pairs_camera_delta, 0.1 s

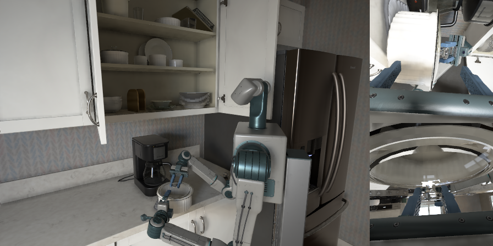R -59 368 1224, -27 70 -66, 94 5 -33, 35. L -85 428 1117, 21 -17 96, -1 -98 -18, 110. Camera 712, -1 -98 -17

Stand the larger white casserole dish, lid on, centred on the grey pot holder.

R: position x=+1 y=+2 z=-1 rotation rx=+0.0 ry=+0.5 rz=+0.0 grip=-35 | L: position x=+0 y=+0 z=+0
